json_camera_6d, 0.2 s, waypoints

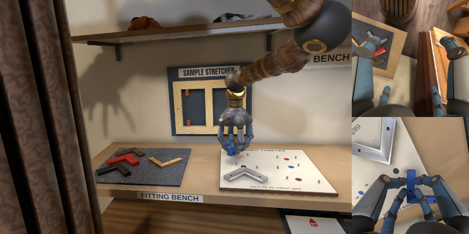R 251 131 980, 6 97 25, -8 -25 97, 29, tips 0 -24 179, 26 1 179, 2 25 178, -24 -1 178. L -521 -78 914, 6 97 25, -59 24 -77, 195, tips 0 110 179, 110 0 179, 0 -110 179, -110 0 179. Base. Camera 465, -7 -97 -25
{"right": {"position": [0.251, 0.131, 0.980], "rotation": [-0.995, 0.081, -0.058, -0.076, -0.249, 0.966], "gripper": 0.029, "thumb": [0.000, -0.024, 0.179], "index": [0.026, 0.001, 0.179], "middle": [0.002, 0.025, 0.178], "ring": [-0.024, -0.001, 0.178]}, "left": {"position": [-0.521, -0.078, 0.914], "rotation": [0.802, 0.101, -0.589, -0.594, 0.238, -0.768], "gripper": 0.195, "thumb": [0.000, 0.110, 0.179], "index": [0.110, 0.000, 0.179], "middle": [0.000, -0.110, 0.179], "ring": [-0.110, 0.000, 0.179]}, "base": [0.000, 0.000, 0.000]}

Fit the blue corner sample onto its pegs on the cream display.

{"right": {"position": [0.309, 0.132, 0.959], "rotation": [-0.919, 0.155, -0.361, -0.388, -0.209, 0.898], "gripper": 0.013, "thumb": [0.001, -0.016, 0.175], "index": [0.014, -0.006, 0.173], "middle": [-0.004, 0.014, 0.173], "ring": [-0.016, 0.006, 0.175]}, "left": {"position": [-0.521, -0.078, 0.914], "rotation": [0.802, 0.100, -0.589, -0.595, 0.237, -0.768], "gripper": 0.195, "thumb": [0.000, 0.110, 0.179], "index": [0.110, 0.000, 0.179], "middle": [0.000, -0.110, 0.179], "ring": [-0.110, 0.000, 0.179]}, "base": [0.000, 0.000, 0.000]}
